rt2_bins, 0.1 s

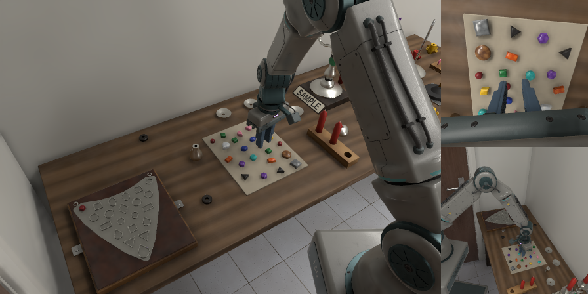R 221 -467 63, 1 0 -100, 79 62 1, 23. Base. Camera 381 229 746, -4 -70 -71, -100 3 2

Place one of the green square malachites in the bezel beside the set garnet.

0 124 126 123 128 128 128 202 128 128 128
